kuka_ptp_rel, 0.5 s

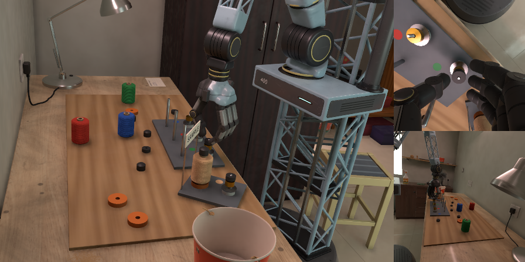R joints 1 22 12 139 -14 20 -92, 476 71 98, 1 0 -100, -43 90 -1, 30, tips 0 -28 176, 30 26 178, 0 26 178, -30 25 178. Torso joints 527. Camera 1171 1009 623, -52 -75 -41, -85 52 11

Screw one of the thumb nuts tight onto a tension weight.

PTP_REL {A1 1.65, A2 3.03, A3 1.54, A4 -0.48, A5 -6.00, A6 -2.01, A7 -14.71}
GRIP(10.3)
SET_thumb({thumb_x 0.0, thumb_y 8.9, thumb_z 0.1})
SET_index({index_x 0.0, index_y -8.1, index_z 0.1})
SET_middle({middle_x 0.0, middle_y -6.5, middle_z -0.5})
SET_ring({ring_x 0.0, ring_y -9.3, ring_z 0.1})
